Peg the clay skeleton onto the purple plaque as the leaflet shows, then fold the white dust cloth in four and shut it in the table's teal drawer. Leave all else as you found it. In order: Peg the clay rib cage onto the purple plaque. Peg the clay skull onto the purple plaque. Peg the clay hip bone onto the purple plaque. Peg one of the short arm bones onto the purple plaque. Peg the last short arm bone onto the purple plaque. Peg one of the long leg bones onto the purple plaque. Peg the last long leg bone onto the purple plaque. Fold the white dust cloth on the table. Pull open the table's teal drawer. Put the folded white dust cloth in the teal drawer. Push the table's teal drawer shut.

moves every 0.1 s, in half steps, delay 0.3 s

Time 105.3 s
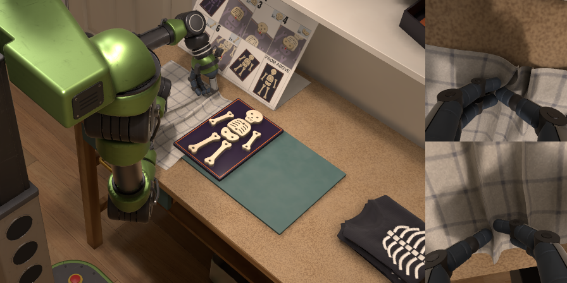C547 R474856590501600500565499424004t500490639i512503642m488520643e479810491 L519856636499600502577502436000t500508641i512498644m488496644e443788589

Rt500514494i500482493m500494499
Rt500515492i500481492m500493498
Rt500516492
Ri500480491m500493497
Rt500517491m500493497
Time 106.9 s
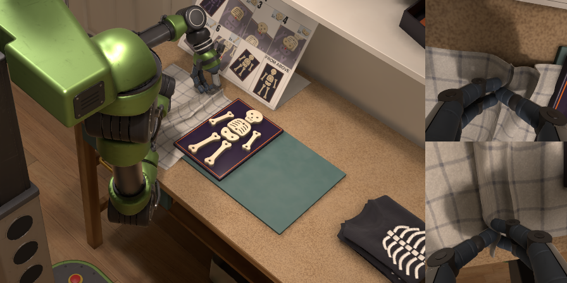C547 R476850588499600502565502424000t500493642i512502646m488506642e479810489 L521850634502600498577497436000t500508641i512498644m488496644e442789588

hold
hold
hold
hold
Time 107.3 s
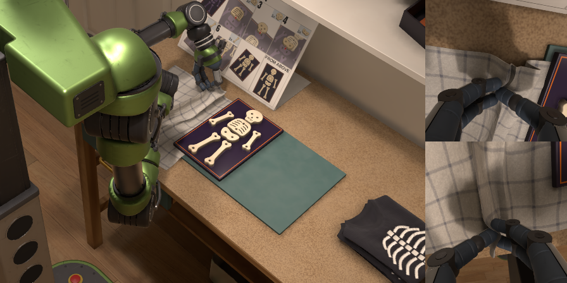C547 R477847587498600502565503424000t500493642i512502646m488506642e479810488 L522847633504600496577495436000t500508641i512498644m488496644e442789589

L500500498
hold
R500500498
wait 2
R504494491 L504492491502500498500
R511486482502500502500 L509484484501500494500
R521470470505500503500 L519468470502500487500
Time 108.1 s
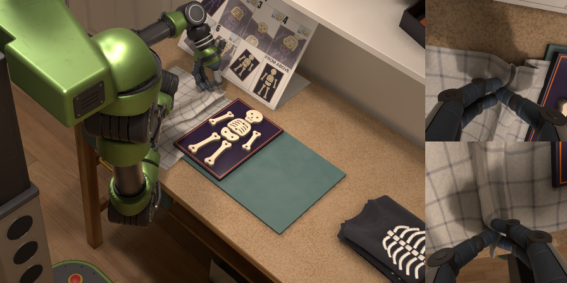C547 R477847587498600502565503424000t500493642i512502646m488506642e479810488 L522847633504600496577495436000t500508641i512498644m488496644e442789589

R529454460505500505500 L525452461503500483500
R532438455505500505500 L528438454503500481500
R530430456507500503500 L528428454503500481500
R523424461507500503500 L521422461503500481500
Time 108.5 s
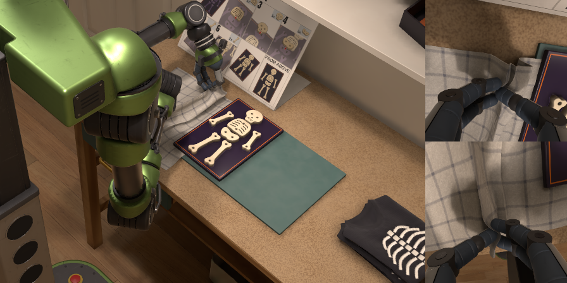C547 R480845584497600503565504424000t500493642i512502646m488506642e479811487 L524844631508600497576492436000t500508641i512498644m488496644e441790587

R517418470506500501500 L513416471503500483500
R509412480506500499500 L505414483504500487500
R502410489506500497500 L500410490504500489500
R497408494506500497500 L497408492502500489500t500482490
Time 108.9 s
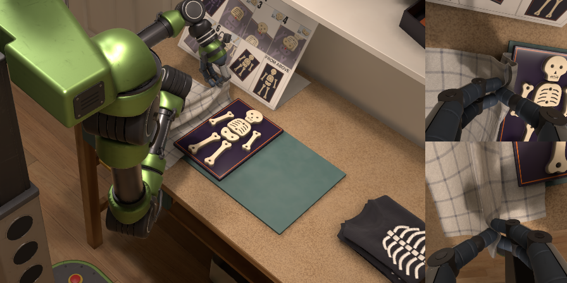C547 R484833578495600507564509424000t500493642i512502646m488506642e480811482 L529833624518598499575485436000t500508641i512498644m488496644e439794582

R495408495506502497500 L497408494502500491500
R495408495506500497500 L495406495502500491500
R493408495506500497500i500477488 L493408497504498491500
R486416501508500497500 L485418505502500489500m500517491
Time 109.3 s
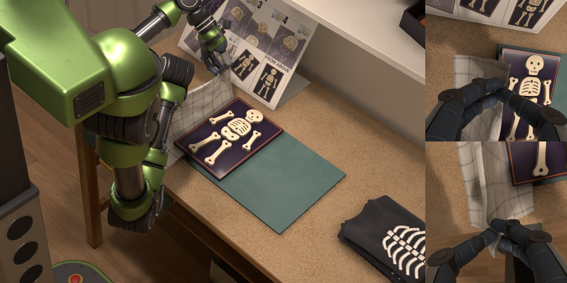C547 R485819576496599511564511424000t500493642i512502646m488506642e480811485 L529819622524597501574482436000t500508641i512498644m488496644e438794581

R477432510508500499500 L476436515500500488500
R464478527506500501500i500477487 L461482532496500491500
R453526543505500503500 L449530546492500491500
R445566553503500506500 L443568555489502494500
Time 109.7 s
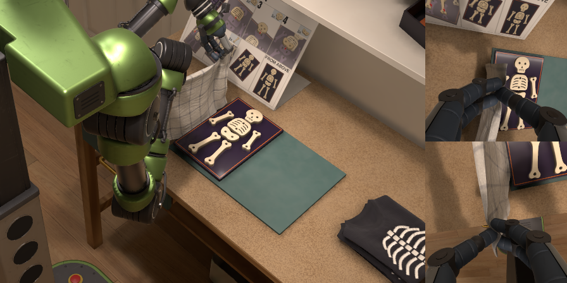C547 R484805576497599514564513425000t500493642i512502646m488506642e482810491 L528805622529596502573479435000t500508641i512499644m488496644e439794583

R440584558503500508500 L438584560487502494500
R438590560502500510500 L434590563487502496500
R434592563500500510500 L433590565489502498500
R433590565498498513500 L431590568489502498500
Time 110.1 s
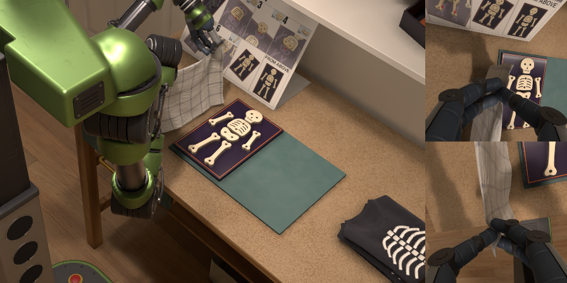C547 R477809583496599516564515425000t500493642i512502646m488506642e481809493 L521809630534594498572473436000t500508641i512499644m488496644e434795585

R433590567498498513500 L431590568489502498500
R433590567498498511500 L431590568
R435588565499500508500 L433586565494500501500
R434586563499500504500 L436584563497500505500
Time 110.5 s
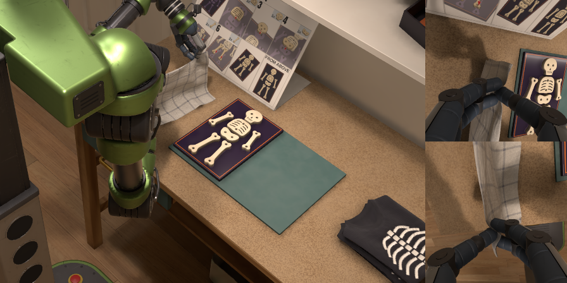C547 R466823593490598516564518425000t500493642i512502646m488506642e479809493 L510824640535593491571467437000t500508641i512499644m488496644e428796588

R436584561 L438580560
R440580558 L441576556499500506500
R443574555500500498500 L445572553499500506500
R448564550 L450562548501500508500
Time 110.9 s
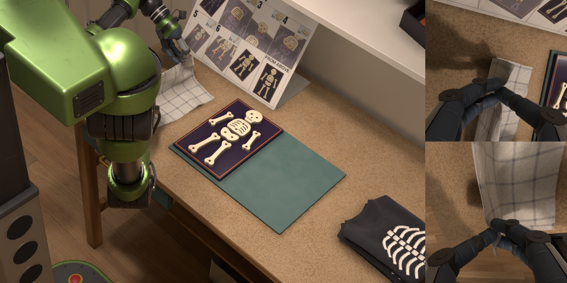C547 R455837604486598514563520425000t500493642i512502646m488506642e477808498 L499838651535593488571465438000t500508641i512499644m488496644e424795593

R455554543500500498500 L457554541501500508500
R465540531 L467540530503500506500
R475528521 L477528520
R486514511 L485516509503500504500
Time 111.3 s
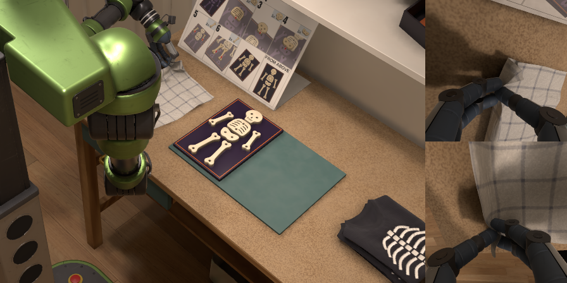C547 R446849613487598513563518425000t500493642i512502646m488506642e474806506 L491850660532594487572467438000t500508641i512499644m488496644e422791600

R492506503
L498500498
hold
hold
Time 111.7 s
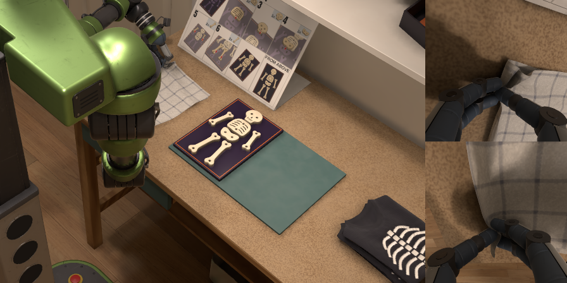C547 R442854617487598513563518425000t500493642i512502646m488506642e472804510 L487855664530595488572469438000t500508641i512499644m488496644e422788604

hold
R500498498
L504498497
hold
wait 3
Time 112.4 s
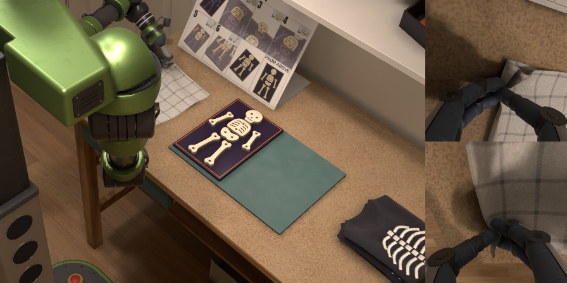C547 R442854617487598513563518425000t500493642i512502646m488506642e472803511 L487855664529595488572470438000t500508641i512499644m488496644e422788604

R499502496500500498500t500517490i500481489m500492496 L501500496t500486492i500512493m500512493
R499504496t500502498i500499496m500504501 L501502496t500502500i500494500m500495500
Rt500485503i500514500m500517504 Lt500521504i500474503m500476503
R502500498t500478504i500520500m500522504 L501498496t500527505i500468503m500474503
R502496498t500475504i500527501m500520503 Lt500527504i500470502m500472502
R502494498t500487502i500518501m500511501 L498498498500500500500t500514501i500477501m500472502
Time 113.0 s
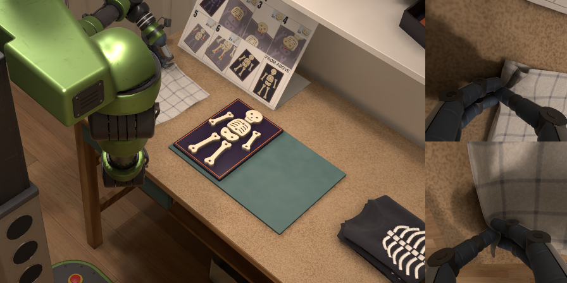C547 R442854617487598513564518425000t500493642i512502646m488506642e472803511 L487855663529595488572470438000t500508641i512498644m488496644e423788604

R500488498t500496500i500509500 L496494499i500481500m500474501
R500478500i500502500m500503500 L494484501i500483500m500475501
R500458500t500501500m500501500 L491464504i500486500m500477501
R507438493 L489442504i500491500m500482501
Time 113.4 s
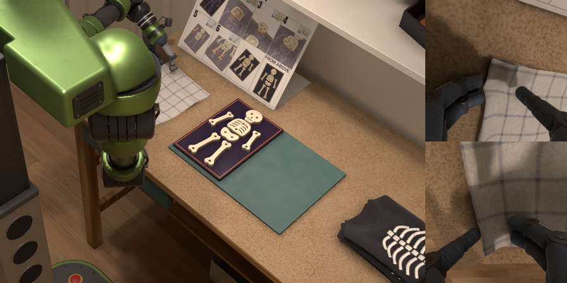C547 R442854617488598513564518425039t500470645i512526646m488527646e472803511 L488854663529595488572470438044t500535646i512473646m488476645e423788604

R526426473500498498500m500499500 L482422501500492502500i500503501m500494501
R546426453497492496500 L476416490503480506500i500508501m500509501
R562446442494478487500 L474434470504466511500m500513501
R568468441492466479500 L479456451503454516500m500512500
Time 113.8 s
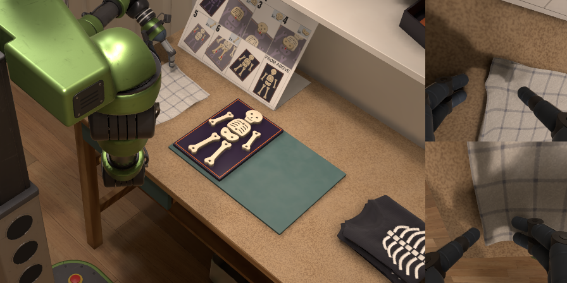C547 R442849617488598513564518425041t500471645i512528646m488529646e472803511 L487850664529595488572470438065t500537645i512456646m488452646e422789604

R567488447491456473500 L484476438503448518500
R564502452490452469500 L488486433501444518500
R559506455492450469500 L489490431501442518500i500501500
R557508455492448467500 L489492429499442518500
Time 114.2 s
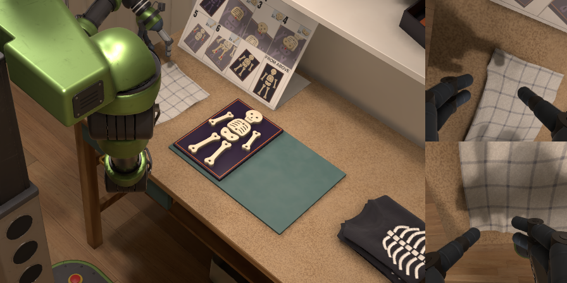C547 R451840609492599510571513431040t500471645i512528646m488528646e474805507 L483839661526596494582475449057t500537645i512463647m488461647e418796595

R555510455496448466500 L491492428497442519500
R555510457498448468500 L491492430497442519500
R553510458500450469500 L492492432495442517500
R555510455502450469500 L490492435495446517500
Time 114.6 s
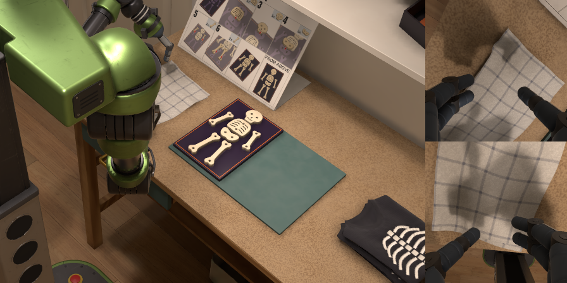C547 R461840602507600506588497452040t500471645i512528646m488528646e476805507 L481838651516599501596485478056t500537645i512464647m488464647e414804580

R555510455504450469500 L492494447494454513500
R555510455506448468500 L494494458496466511500
R553510456509448470500 L497496474497478505500
R553510456511448472500
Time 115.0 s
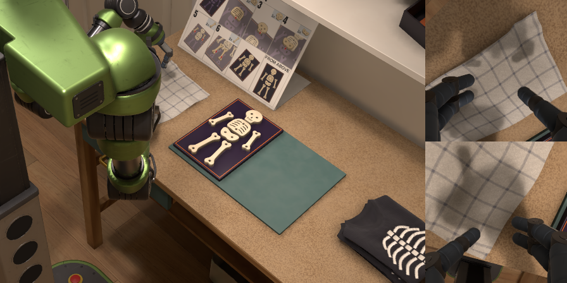C547 R470842596522597510596480479040t500471645i512528646m488528646e477807503 L479837641505600502599494509055t500537645i512464647m488464647e412808570

R553510456513448473500
R551510458514450475500
R542508464512458479500
R531506472509470484500
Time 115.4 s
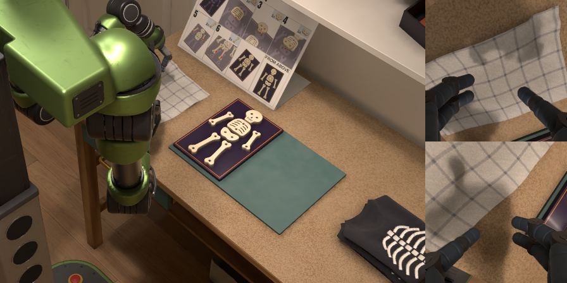C547 R480844589534591523593465505040t500471645i512528646m488528646e477809494 L478836635501600500597499525055t500537645i512464647m488464647e411809566

R519502482506482489500
hold
hold
R500500498
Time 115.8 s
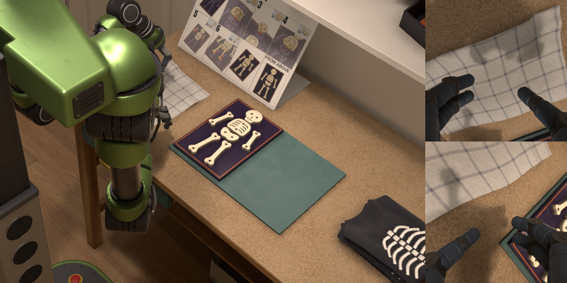C547 R487845584537585538585453524040t500471645i512528646m488528646e478811483 L478836635501600500597499525055t500537645i512464647m488464647e411809566

hold
hold
hold
hold
L498500498500500502500
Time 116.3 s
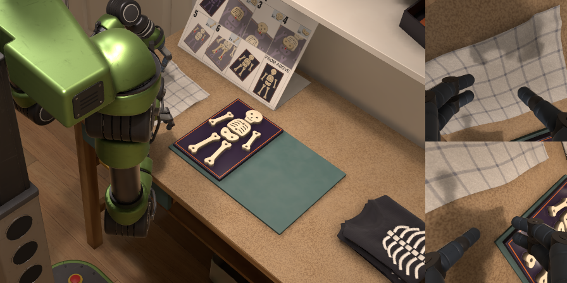C547 R488845583537583541582450527040t500471645i512528646m488528646e478811481 L478836635501600500597499525055t500537645i512464647m488464647e411809566

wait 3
B499500500
B492502500
B479507499
R495498497500500500500 B464512499
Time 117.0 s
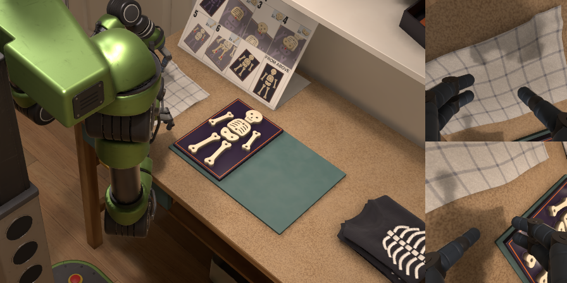C547 R488845583537583540582450527040t500471645i512528646m488528646e478811481 L478836635500600500597500525055t500537645i512464647m488464647e411809566

B453515499
L489494494500500498500 B445517500
B443518500
B446517500
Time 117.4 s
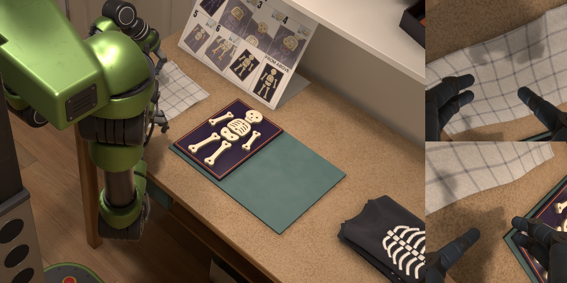C547 R483846579537584540583451527040t500471645i512528646m488528646e470811477 L473837632500600500597500525055t500537645i512464647m488464647e404809562

B454515499
B465511499
B479507500
hold
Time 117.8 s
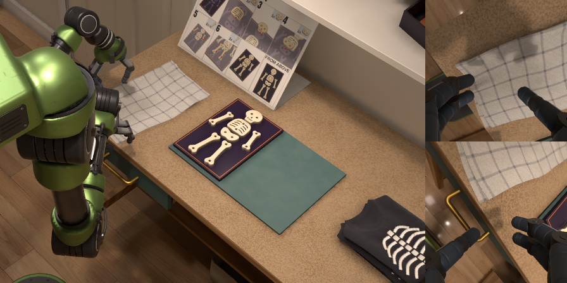C547 R459845566538583540582450526040t500471645i512528646m488528646e449811465 L449836618501600500597499525055t500537645i512464647m488464647e383809550

hold
R506502501
hold
hold
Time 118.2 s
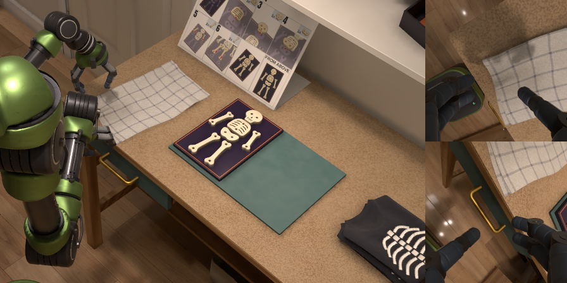C547 R450845561538583540582450526040t500471645i512528646m488528646e440811460 L440836613501600500597499525055t500537645i512464647m488464647e373809545

hold
hold
hold
hold
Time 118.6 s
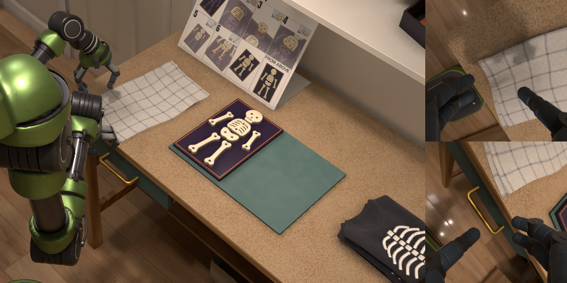C547 R452846562537584540583451526040t500471645i512528646m488528646e440811460 L442837614500600500597500525055t500537645i512464647m488464647e374809545

hold
hold
hold
R497506496499496494500t500501500 L505500503500498500500
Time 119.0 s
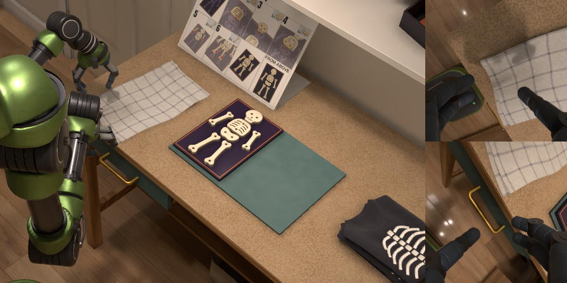C547 R451845562537584540583450526040t500471645i512528646m488528646e440811460 L441836614500600500597500525055t500537645i512464647m488464647e373809545

R497518496499492486500t500506498i500496499m500496499 L512502510500496500500
R495536495499484474500t500503500i500498500m500498500 L519504517500494500500
R495552493501478463500t500507498i500494499m500494499 L522506520500492500500
R492562489502472457500t500500501i500499500m500499500 L530508529500490500500
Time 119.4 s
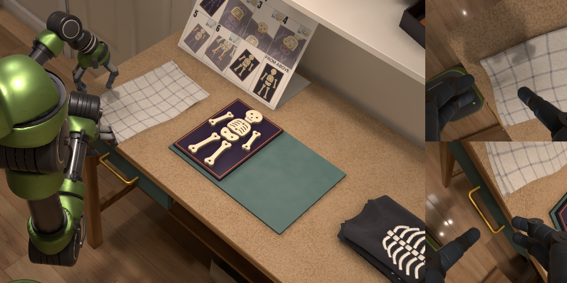C547 R451845561538583540582450527040t500471645i512528646m488528646e440811460 L441836614500600500597500525055t500537645i512464647m488464647e374809545

R490568488505470452500t500498501i500501501m500501501 L537512536502488500500
R490572488509470451500m500502501 L544514541502486500500
R492574491514472453500 L546514542502484500500
R502576498517476458500 L547514544500484500500
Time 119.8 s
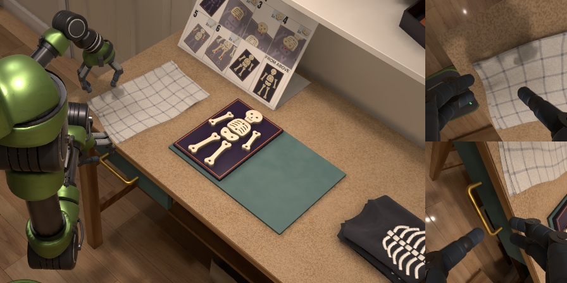C547 R451853561547576545569437534030t500477644i512524646m488524646e439812457 L445838617500600499596500529055t500537645i512464647m488464647e376808548

R509578506516480467500 L547514544500484500500
R519570517512486477500 L547514544500486500500
R525560524 L547514544502486500500
R528544529503496495500 L547514544502484500500
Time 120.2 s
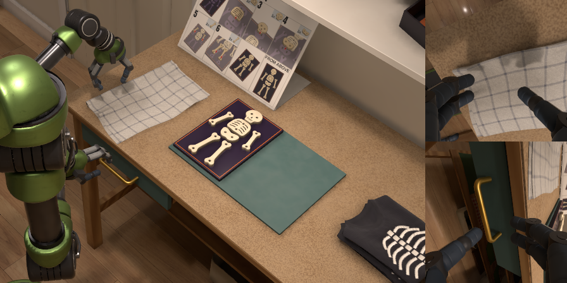C547 R450864560557559557545419539035t500473646i512526647m488526647e440812450 L452840624500600500593500537055t500537645i512464647m488464647e382805554

R528534529 L546514542502484500500
R525526526 L539512535502486500500
R525522524 L532508529502490500500
R520516519 L524506522502492500500
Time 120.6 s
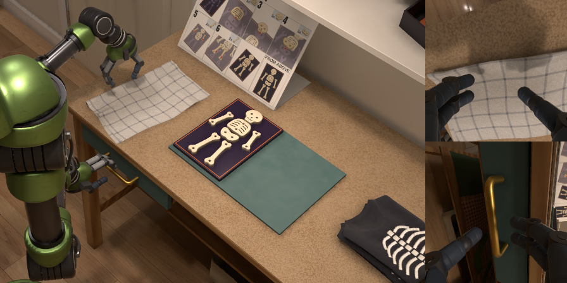C547 R454874564559550563534413537036t500473646i512526647m488526647e440812452 L459843632500600500590500544055t500537645i512464647m488464647e388801560

R515510514 L520504519
L512502512500496498500
R502502502
hold
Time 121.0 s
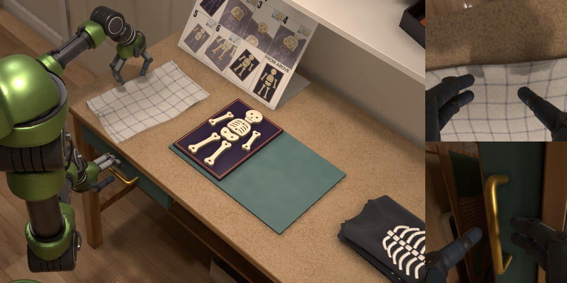C547 R458879568559550564534413537036t500473646i512526647m488526647e439812457 L465845638500600500586500550055t500537645i512464647m488464647e393797564

hold
L500498498
hold
Rt500505500i500494500m500495500
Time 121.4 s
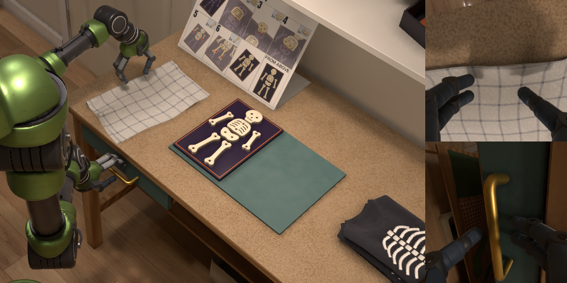C547 R459879569559550564534413537036t500473646i512526647m488526647e439811458 L467845639500600500586500552055t500537645i512464647m488464647e394795566

hold
Rt500505500m500495500
Rt500505500i500494500m500495500
Rt500505500i500494500m500495500
Rt500505500i500494500m500495500
Rt500505500i500494500m500495500
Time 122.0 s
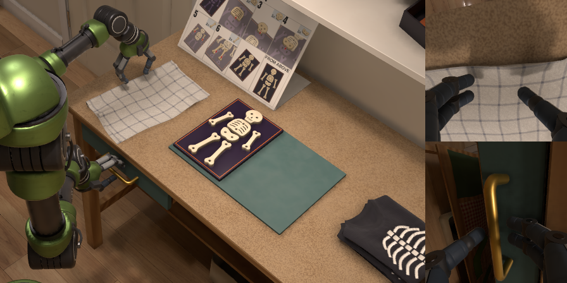C547 R459879569559550564534413537026t500478646i512521647m488521647e439811458 L467845640500600500586500552055t500537645i512464647m488464647e394795566

Rt500505500i500494500m500495500
Rt500505500i500494500m500495500
Rt500505500i500494500m500495500
Rt500505500i500494500m500495500
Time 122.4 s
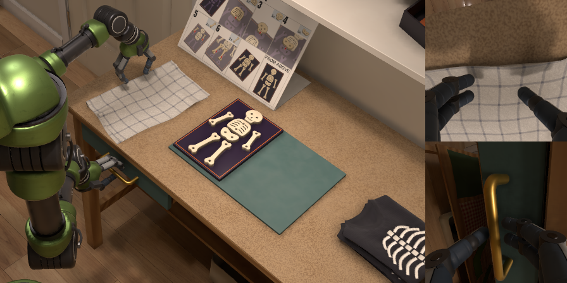C547 R459879569559550564534413537015t500483646i512515647m488516647e439811458 L467845640500600500586500552055t500537645i512464647m488464647e394795566

Rt500505500i500494500m500495500
Rt500505500m500495500
Rt500501499i500498499m500499499
R497498496t500507496i500494497m500495497
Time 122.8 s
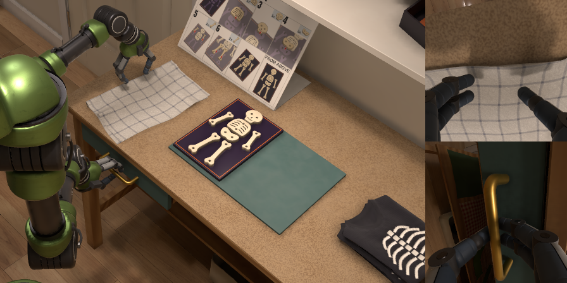C547 R459879569559550564534413537003t500489646i512508647m488511647e439811458 L467845640500600500586500552055t500537645i512464647m488464647e394795566

R490498490t500516491i500487493m500488494
R477498476t500525484i500481489m500481490
R459498457498500502500t500525484i500480488
R439496436i500479487m500482490
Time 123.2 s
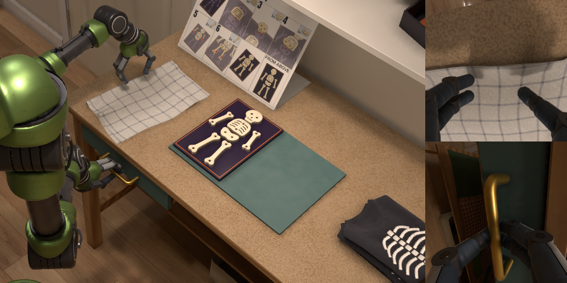C547 R459879569559550563534413537000t500493645i512503646m488505645e439811458 L467845640500600500586500552055t500537645i512464647m488464647e394795566

R426494420496500503500t500522486i500480488
R416494410496500503500
R414494408496500503500
R412494407497500505500
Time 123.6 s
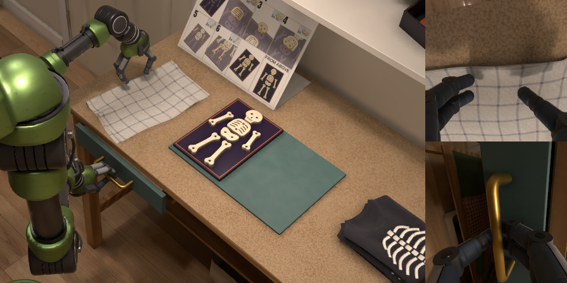C547 R454880564558551563535414537000t500496643i512502645m488503645e439812454 L467846640500600500586500552055t500537645i512464647m488464647e394796566

R414494406497498505500
R412494407497498505500
R412494407497500505500
R412494407496500503500
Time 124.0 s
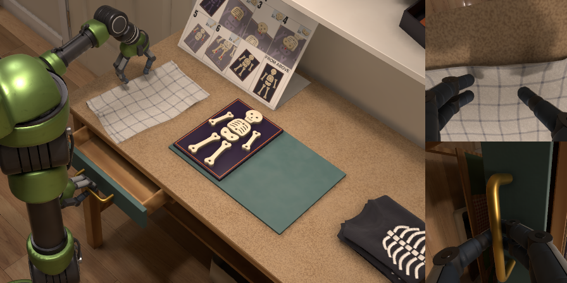C547 R441880550558553562536415539000t500496643i512502645m488503644e442811445 L467845640500600500586500552055t500537645i512464647m488464647e394796566

R412494407494500503500
R416494410
R422494417497500505500
R434494429497500505500
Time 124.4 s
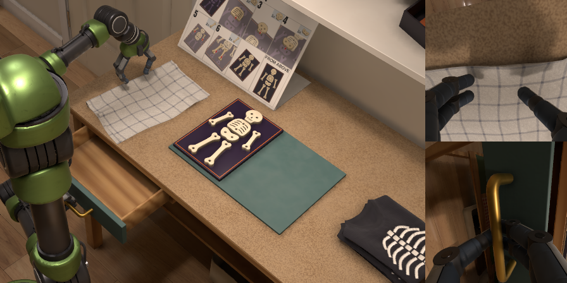C547 R428880537556556561538417541000t500496643i512502645m488503644e447811440 L467845640500600500586500552055t500537645i512464647m488464647e394796566

R449494444
R464494462
hold
hold
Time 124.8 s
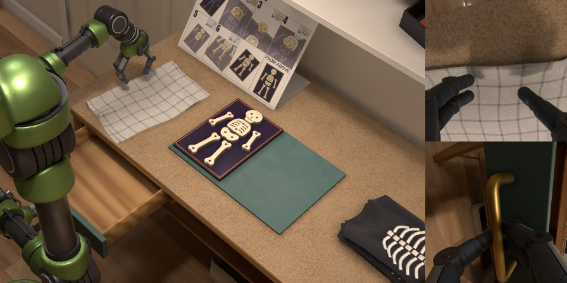C547 R418880525555558560539418543000t500497643i512502645m488503644e451810439 L467845640500600500586500552055t500537645i512464647m488464647e394795566

Rt500520487i500480488m500482490
hold
hold
R495496495t500511495i500489495m500491496
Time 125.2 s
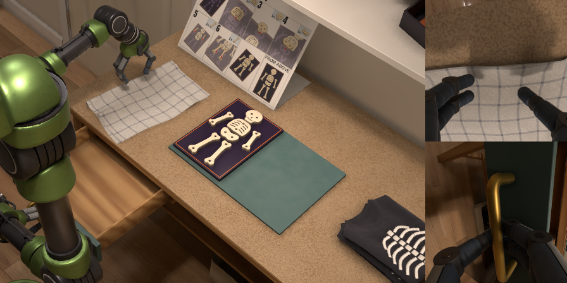C547 R415880522555558560540419543000t500497643i512502645m488503644e452810440 L467845640500600500586500552055t500537645i512464647m488464647e394795566

R500498498t500501500i500500501m500500501
Rt500499500i500501500m500502500
R500500500t500498499i500502499m500503499
R500500500t500497499i500503499m500503499
R500498498t500491500i500510500m500509500
R495490493507500503500t500482502i500517501m500519502
R489480486513500504500t500475502i500524501m500525502
